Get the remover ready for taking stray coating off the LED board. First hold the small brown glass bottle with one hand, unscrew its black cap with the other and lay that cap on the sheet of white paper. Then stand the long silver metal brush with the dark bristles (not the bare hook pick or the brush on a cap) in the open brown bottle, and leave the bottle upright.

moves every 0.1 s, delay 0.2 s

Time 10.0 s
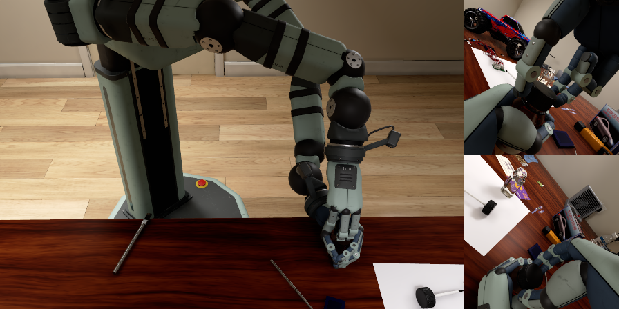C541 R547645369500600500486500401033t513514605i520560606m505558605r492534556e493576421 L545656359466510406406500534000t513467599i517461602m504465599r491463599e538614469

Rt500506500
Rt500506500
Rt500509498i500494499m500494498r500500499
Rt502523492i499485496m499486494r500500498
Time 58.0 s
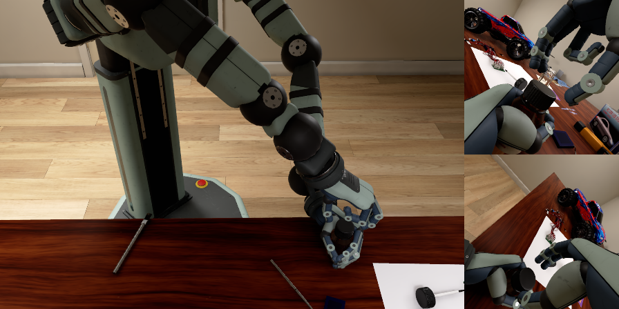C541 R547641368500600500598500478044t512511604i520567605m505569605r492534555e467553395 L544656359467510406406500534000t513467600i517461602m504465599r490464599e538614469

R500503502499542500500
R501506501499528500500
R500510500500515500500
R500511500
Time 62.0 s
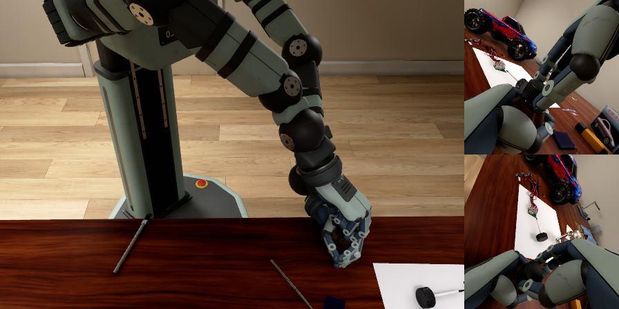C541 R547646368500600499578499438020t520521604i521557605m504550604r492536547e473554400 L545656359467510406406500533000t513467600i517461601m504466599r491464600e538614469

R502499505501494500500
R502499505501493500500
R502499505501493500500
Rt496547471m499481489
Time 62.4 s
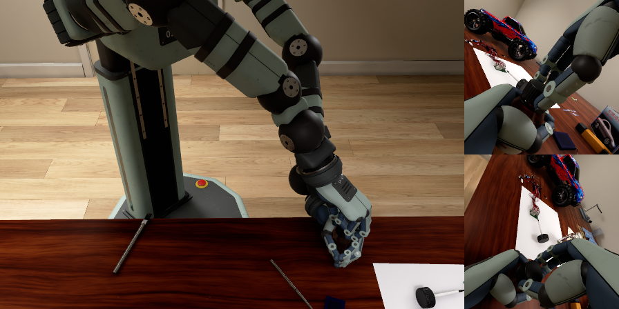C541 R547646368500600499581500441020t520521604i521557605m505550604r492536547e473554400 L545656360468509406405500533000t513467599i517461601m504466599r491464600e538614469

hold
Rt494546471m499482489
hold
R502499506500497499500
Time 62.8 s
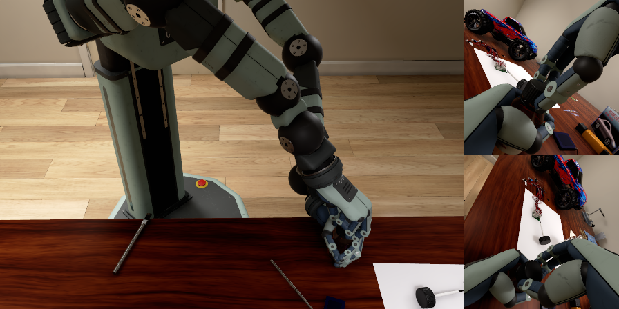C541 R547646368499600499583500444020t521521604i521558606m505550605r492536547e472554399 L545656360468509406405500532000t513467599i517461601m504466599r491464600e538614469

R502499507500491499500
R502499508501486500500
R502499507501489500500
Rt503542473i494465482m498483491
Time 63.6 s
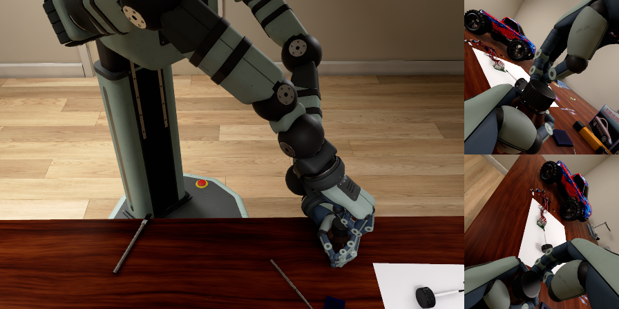C541 R549645368501600498589498455000t503552591i519545603m506545602r492536547e471555398 L543656360468509406405501533000t513467599i517462601m504466599r490463600e538614469

R496501507502499501500t514517489i496478488m497478487
R497500504t513512493i497483491m497483490
R499499500t508492505i499500498m499499497r500498503
R499495499t505468510i502518501m499517501r500499504
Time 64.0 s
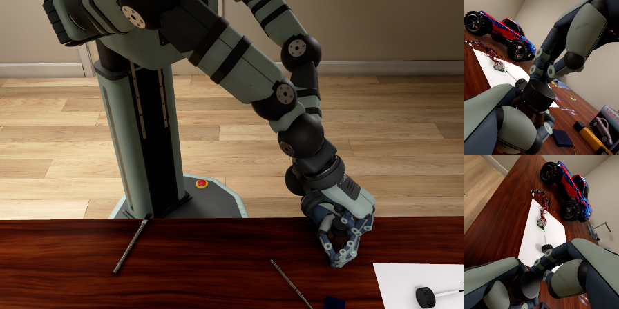C541 R549645368501600499590498456000t503553593i519544604m506544604r492536547e471555398 L543656360468509406405501532000t513467599i517461602m504465599r490463600e538614469

R499491501t504460510i502523501m499521501r500498506
R498491502i501521501m500520502r500499506
R496498504t509475504i500510500m500510500
R495499503t510484501i500502500m500504500
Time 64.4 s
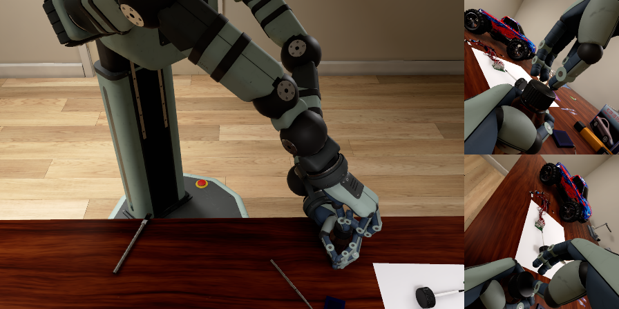C541 R549642367501600500590499456024t506526602i520563605m506561605r492534553e471554398 L544656359467510406406500533000t513466599i517461602m504465599r490463600e538614468

R496498503t505495501i500499500
R497498503500512500500t500501500
R498499502500531500500t498504500
R500499502500541500500t499503500
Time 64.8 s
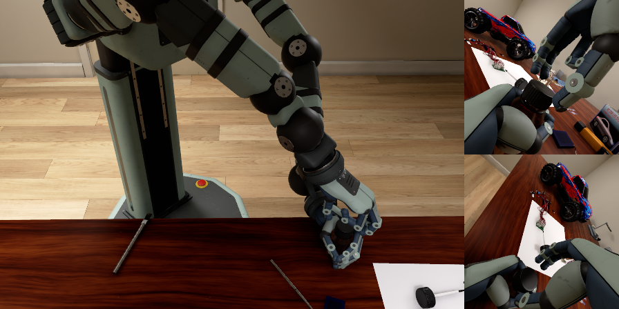C541 R547642368500600500589500455048t514507604i520568605m506567605r492534556e470552398 L544656359467510406406500534000t513466599i517461602m504465599r490463600e538614469

R500499502500542500500
R500502501500531500500
R500506501500514500500
R499508500
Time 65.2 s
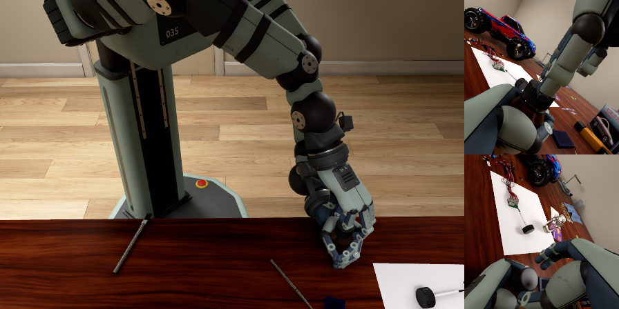C541 R548642369501600500551500414044t513511604i520568605m506568605r492534556e477553405 L545656359466510406406500534000t513466599i517461602m504465599r490463600e538614469

R498508500
R499505501
R500502501
hold
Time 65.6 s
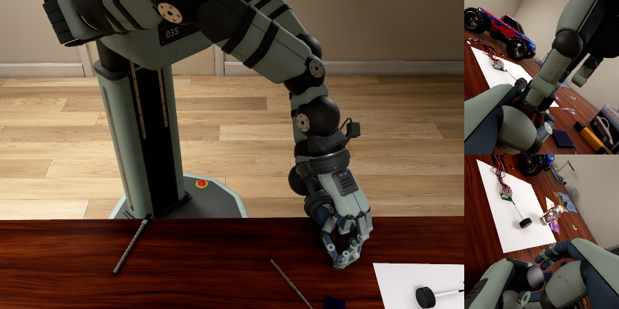C541 R547645368500600500546500411044t513511604i520568605m506568605r492534556e481557407 L544656359466510406406500534000t513466599i517461602m504465599r490463600e538614469

hold
Lt505473484i498521486
Rt500504500i500496500m500496500
Rt500505500i500495500m500495500
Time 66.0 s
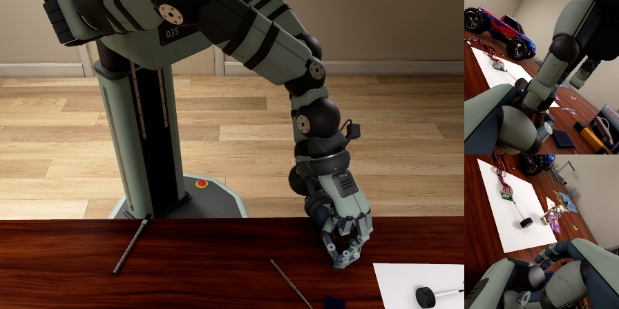C541 R548646368500600500546500411044t513511604i520568605m506568605r492534556e481557407 L544656359466510406406500534000t513466599i517461602m504465599r490463600e538614469

Ri500495500m500495500
Rt500504500i500495500m500495500
Rt500504500i500495500m500495500
Rt500504500i500495500m500495500
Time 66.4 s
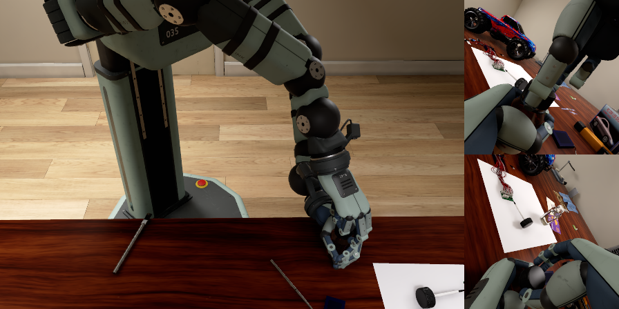C541 R548646368500600500546500411035t513515604i520562605m506562605r492534556e481557407 L545656359466510406406500534000t513466599i517461602m504465599r490463600e538614469

Rt500499500i500496500m500495500
Ri500496500m500495500
Ri500495500m499500500
Ri500495500m500501500
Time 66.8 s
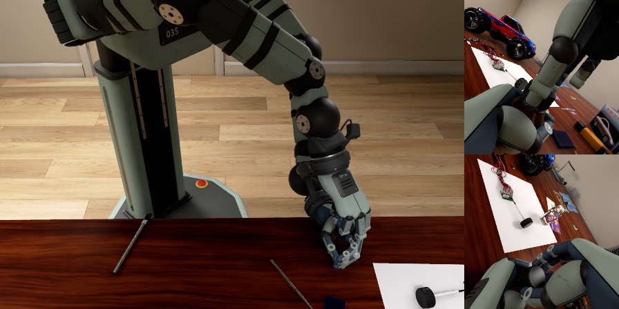C541 R548646368500600500546500411029t513516605i520557605m506557605r492534556e481557407 L544656359466510406406500534000t513466599i517461602m504465599r490463600e538614469

Rt501514498i499495499m500494498r500500499
Rt503532490i498487495m499484494r500500498
Rt503533488i497485494m499484493r500500497
Rt503535486i497483493m499484492
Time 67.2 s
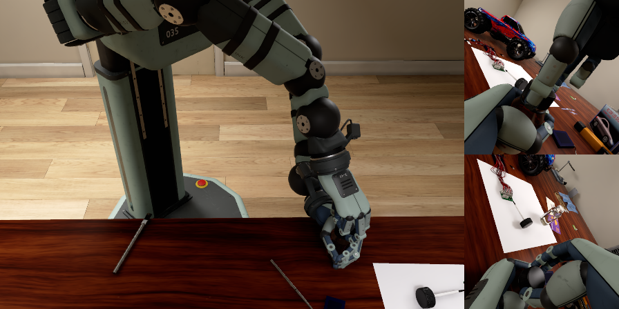C541 R548646368500600500546500411025t513517605i520555606m505555605r492534555e481557407 L545656359467510406406500534000t513466599i517461602m504465599r490463600e538614469

Rt504537483i497481492m500483491r500500498
Rt504537483m500482491r500500498
Rt504538482i497480492r500500498
Rt504539481i497480491m500481490r500500498
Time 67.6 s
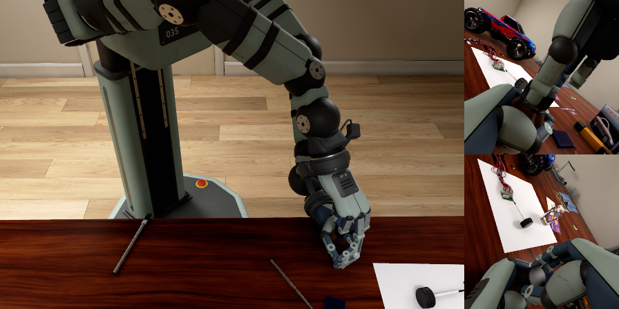C541 R548646368500600500546500411023t513519604i520555605m504554605r492534552e481557407 L544656359467510406406500534000t513466599i517461602m504465599r490463600e538614469

Ri497479491r500500498
Rt504540480i496478490m503481490r500500498
Rt504540479r500501498
hold
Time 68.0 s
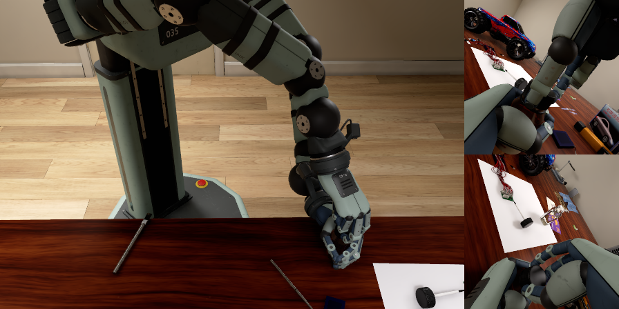C541 R548646368500600500546500411021t513520604i522554605m499552604r492534550e481557407 L544656359466510406406500534000t513466599i517461602m504465599r490463600e538614468

R499500502500500500500t503543477i500475489m499479489r500501499
Rt503547472i501473487m498478487r500501499
R500499502500500500500m498477487
hold
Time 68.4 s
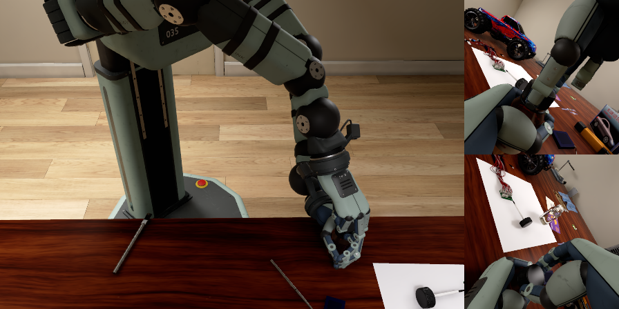C541 R547646368500600500545500411023t515519604i517556605m506554605r492535548e481557407 L545656359467510406406500533000t513466599i517461602m504465599r490463600e538614469

hold
R499499501500498500500
R499499501500493500500
R499499501500486500500
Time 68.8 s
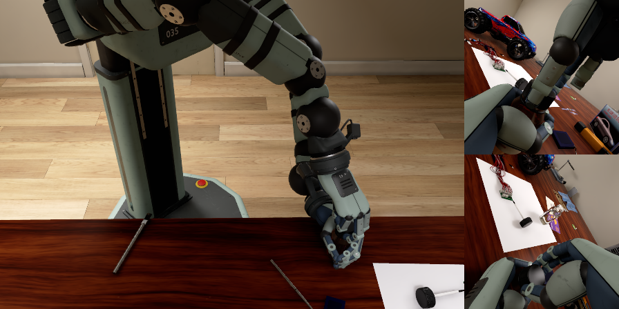C541 R548646368500600500545500411022t514520604i519556605m504554605r492536547e481557408 L545656359467510406406500533000t513466599i517461602m504465599r490464600e538614469

R499499501500483500500
R499499501500482500500e488499486
R499499501500482500500t499546472
R499499501500483499500 Lt504473484i498522486r500501500
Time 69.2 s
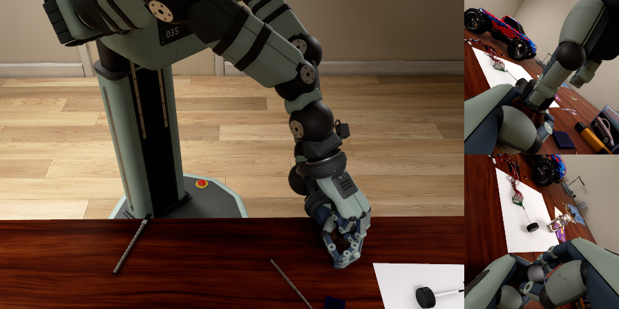C541 R547646368500600499561500421022t518520604i519556605m504553605r492536547e478555405 L545656359467510406406500533000t513466598i517461602m504465599r490464600e538614469

R499499501500489499500
R500499502
Rt495545473i497471486m500481488
Lr501500500
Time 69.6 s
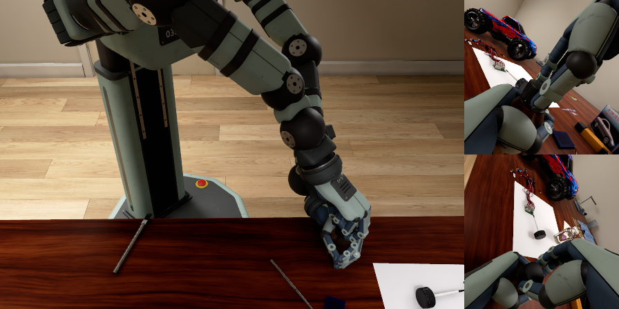C541 R547646368500600499575499434021t519520604i518557605m504551604r492536547e474554400 L545656359467510406406500533000t513466598i517461602m504465599r490463600e538614469

R500499502500498500500
R501499503501493500500 Lt504474485r501502499
R502499505501488500500
R502499505500491500500t494546472i495472487m499482489
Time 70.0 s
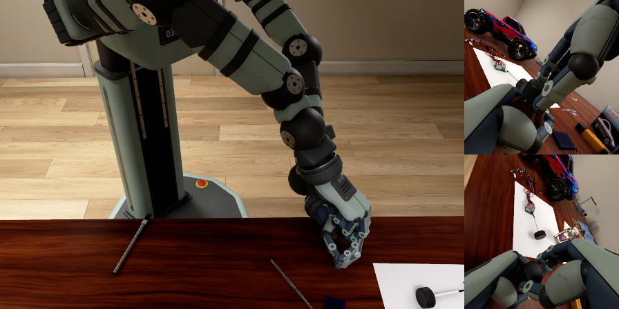C541 R547646368500600499576499435021t519520604i521556605m505551604r492536547e474554400 L545656359468510406405500532000t513466598i517460602m504465599r491462601e538614469

R501498505500495500500
hold
Rt495545473i496471486m501482489
Rt505527486i497478491m501491495 Lt505473484i498521486r500503498
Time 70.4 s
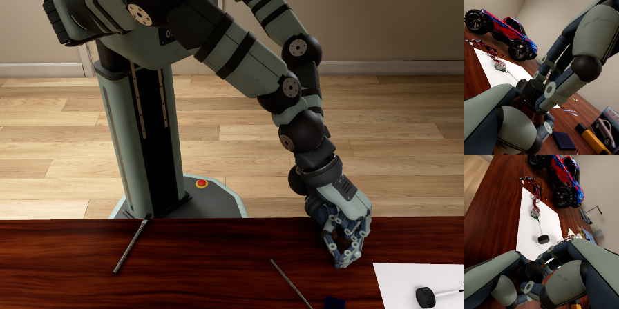C541 R547646368500600499581499442020t515521604i519557606m503549604r492536547e473554399 L545656359468509406405500532000t513466598i517460602m504466599r491463600e538614469

R499501506t508493504i499499499m500500501
Rt511479508i500509502m499504503
Rt510479508i501508502m498504502
Rt509480507i501507502m499503501
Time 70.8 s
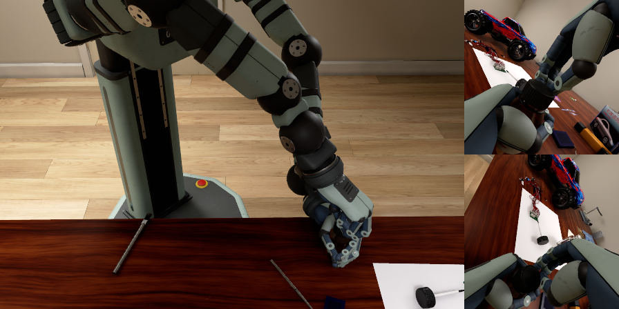C541 R548646367501600498582499442000t503541596i518551604m504547602r492536547e472555399 L544656360468509406405500533000t513466598i517461602m504466599r490463599e538614469

Rt508483505i500504500
Rt509480505i500504500m499504500
Rt511474505i500506500m500509501r500499502
Rt513470504i501508500m501513501r500499504
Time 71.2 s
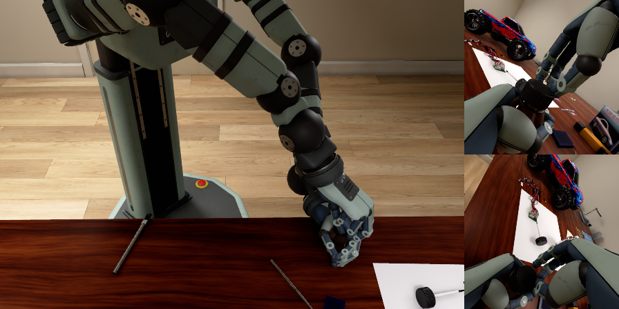C541 R548645367501600498582498443008t504535599i519559606m503550604r492536547e472554399 L544656360467509406406501533000t513466598i517461602m504466599r490463599e538614469

Rt514477500i501508499m502513501r500498505 Li498521487r500501500
Rt502495501i500504500r500499505
Rt497505501i500501500r500500504
Rt495509500i500499500m501502500r500500503
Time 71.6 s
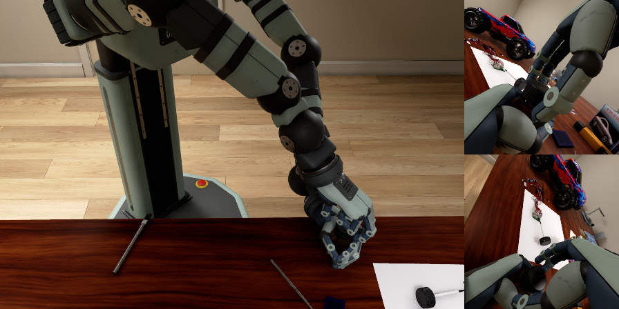C541 R548646369500600500582500443052t518502604i520568605m504565605r492534552e472554399 L544656359466510406406500534000t513466598i517461602m504466599r490463600e537614468

Rt497506500
hold
hold
Rt500501500
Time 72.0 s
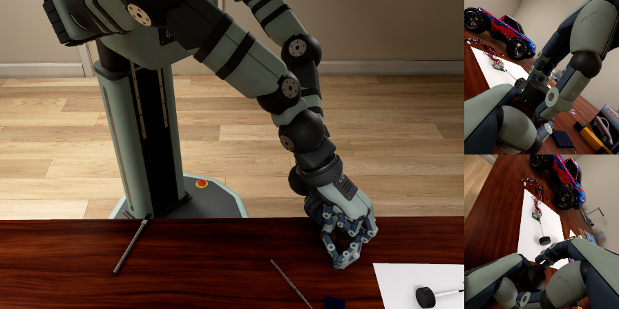C541 R548646369500600499582500443045t513510604i520568605m505567605r492534555e472554399 L544656359466510406406500534000t513466598i517460602m504466599r490463600e538614468

R499499501
R499499501500502500500
R499499500500508500500
R500499501500515500500
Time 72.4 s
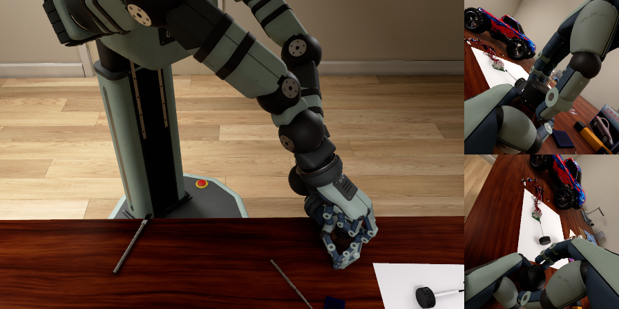C541 R547646369500600500582500443044t513511604i520568605m505567605r492534555e472554399 L544656359466510406406500534000t513466598i517460602m504466599r490463600e538614469

R500499502500519500500
R500499502500520500500
R500499501500520500500
R501499501500520500500
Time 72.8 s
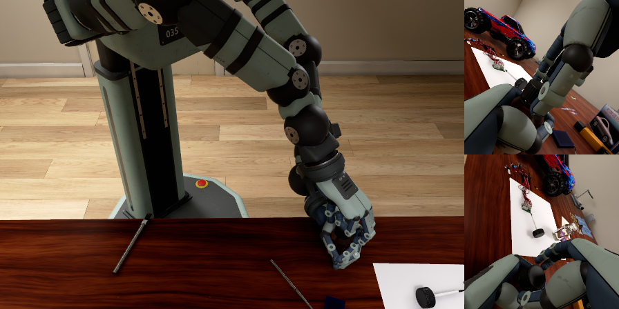C541 R548646369500600500567500426044t513511604i520568605m505567605r492534555e475555402 L544656359466510406406500534000t513466598i517460602m504466599r490463600e538614469

R500500501500520500500
R500500501500519500500
R500499502500512500500
R499499502
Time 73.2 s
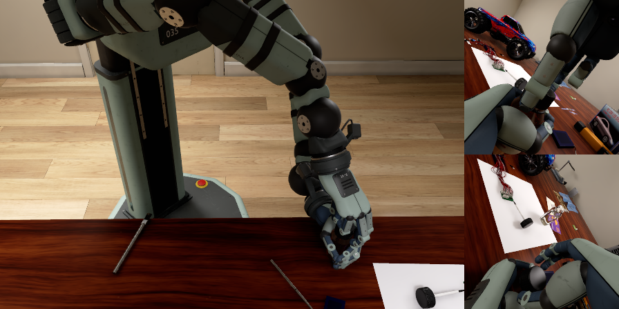C541 R548646368500600500542500409044t513511604i520568605m505567605r492534555e481558407 L544656359466510406406500534000t513466598i517460602m504466599r490463600e538614469

hold
hold
Rt500502500i500498500m500499500
Rt500505500i500495500m500496500 Lt504473484i498522486r501503499
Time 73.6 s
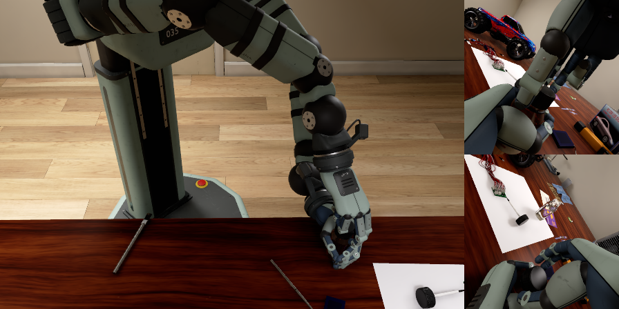C541 R548646369500600500536500407044t513511604i520568605m505567605r492534555e483560409 L544656359466510406406500534000t513466598i517460602m504466599r490463600e538614469

R499499500
Rt500504500i500495500m500496500
Rt500504500i500495500m500496500
Rt500504500i500495500m500496500
